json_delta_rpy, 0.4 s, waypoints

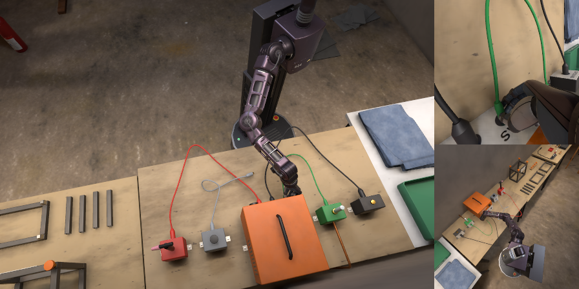R 574 -384 909, 39 -56 -73, 21 83 -52, 5, tips 12 33 102, 21 52 106, 6 50 106, -9 36 47, -18 35 43. Base. Camera 680 -785 2123, -39 20 -90, 52 85 -3

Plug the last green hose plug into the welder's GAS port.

{"arm": {"position": {"x": 7.5, "y": -6.9, "z": -2.0}, "rotation": {"roll": -0.6, "pitch": 0.0, "yaw": -0.8}, "grip": 0.00, "thumb": {"thumb_x": 7.7, "thumb_y": 36.7, "thumb_z": -26.3}, "index": {"index_x": -4.9, "index_y": -24.7, "index_z": -13.0}, "middle": {"middle_x": -1.9, "middle_y": -24.7, "middle_z": -16.0}, "ring": {"ring_x": 0.5, "ring_y": -1.4, "ring_z": 1.3}, "little": {"little_x": 0.4, "little_y": -0.5, "little_z": 0.4}}, "base": {"forward": 0.2, "left": -0.1, "turn_left": 0.0}}
